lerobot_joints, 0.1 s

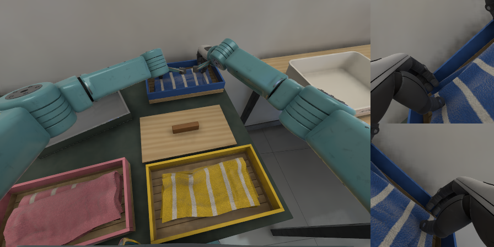R joints 80 8 -66 48 30 -40 38, 779 -70 50, 32 7 -95, 93 20 32, 22, tips 15 28 124, 21 65 125, 4 66 126. L joints 83 14 -81 66 17 -66 77, 741 107 51, 32 7 -95, -92 -20 -33, 22, tips 15 -28 124, 21 -65 125, 4 -65 125. Torso joints 205. Base. Head 0 55. Camera 185 0 467, 57 0 -82, 0 -100 0
{"right_j1.pos": 80.3, "right_j2.pos": 8.5, "right_j3.pos": -66.0, "right_j4.pos": 48.4, "right_j5.pos": 29.7, "right_j6.pos": -40.1, "right_j7.pos": 37.6, "right_grip.pos": 23, "right_thumb_x.pos": 15.1, "right_thumb_y.pos": 28.1, "right_thumb_z.pos": 124.0, "right_index_x.pos": 21.0, "right_index_y.pos": 65.3, "right_index_z.pos": 125.0, "right_middle_x.pos": 3.7, "right_middle_y.pos": 65.5, "right_middle_z.pos": 125.5, "left_j1.pos": 83.4, "left_j2.pos": 14.0, "left_j3.pos": -80.5, "left_j4.pos": 65.9, "left_j5.pos": 16.9, "left_j6.pos": -65.7, "left_j7.pos": 77.3, "left_grip.pos": 23, "left_thumb_x.pos": 14.7, "left_thumb_y.pos": -27.9, "left_thumb_z.pos": 124.2, "left_index_x.pos": 21.1, "left_index_y.pos": -65.1, "left_index_z.pos": 125.1, "left_middle_x.pos": 4.1, "left_middle_y.pos": -65.3, "left_middle_z.pos": 125.2, "t1.pos": 205.2, "forward.pos": 0.0, "left.pos": 0.0, "turn_left.pos": 0.0, "pan.pos": 0.1, "tilt.pos": 54.9}

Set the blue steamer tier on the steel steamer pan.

{"right_j1.pos": 80.8, "right_j2.pos": 8.4, "right_j3.pos": -65.8, "right_j4.pos": 48.2, "right_j5.pos": 30.3, "right_j6.pos": -40.3, "right_j7.pos": 37.1, "right_grip.pos": 23, "right_thumb_x.pos": 15.0, "right_thumb_y.pos": 28.2, "right_thumb_z.pos": 124.0, "right_index_x.pos": 20.8, "right_index_y.pos": 65.4, "right_index_z.pos": 124.8, "right_middle_x.pos": 3.7, "right_middle_y.pos": 65.4, "right_middle_z.pos": 125.5, "left_j1.pos": 83.9, "left_j2.pos": 13.8, "left_j3.pos": -80.2, "left_j4.pos": 65.5, "left_j5.pos": 17.3, "left_j6.pos": -65.8, "left_j7.pos": 76.7, "left_grip.pos": 24, "left_thumb_x.pos": 14.7, "left_thumb_y.pos": -27.8, "left_thumb_z.pos": 124.2, "left_index_x.pos": 21.1, "left_index_y.pos": -65.4, "left_index_z.pos": 124.9, "left_middle_x.pos": 4.1, "left_middle_y.pos": -66.1, "left_middle_z.pos": 124.7, "t1.pos": 205.2, "forward.pos": -0.1, "left.pos": 0.0, "turn_left.pos": 0.0, "pan.pos": 0.0, "tilt.pos": 54.9}
